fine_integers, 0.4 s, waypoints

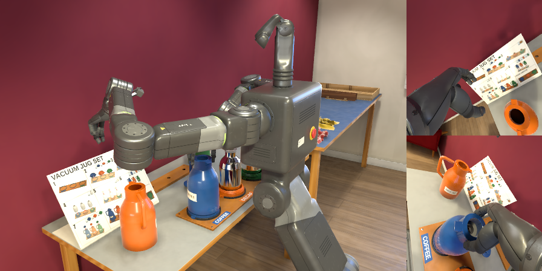R 318 5 250, -1 0 -100, 74 67 0, 68, tips 15 8 124, 23 91 128, 6 90 125, -10 42 56, -22 42 51. L 482 339 402, 1 -1 -100, -100 0 -1, 67, tips 15 -6 124, 24 -88 125, 6 -88 125, -10 -41 66, -22 -39 60. Base. Camera -463 1058 811, 56 -76 -33, -81 -59 -2
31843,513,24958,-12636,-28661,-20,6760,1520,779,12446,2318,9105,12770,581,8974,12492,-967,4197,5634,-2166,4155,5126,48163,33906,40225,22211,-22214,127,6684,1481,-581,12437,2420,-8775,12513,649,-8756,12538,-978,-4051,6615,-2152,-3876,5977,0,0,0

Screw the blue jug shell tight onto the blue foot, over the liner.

32025,625,24872,-23729,-20568,38,5279,1912,5134,11354,2270,7884,12867,615,6283,11898,-1064,4285,5546,-2135,4156,5123,48176,33992,40182,22213,-22217,108,6676,1481,-609,12438,2418,-8792,12512,645,-8753,12539,-984,-4060,6539,-2135,-3875,5981,1,-3,0
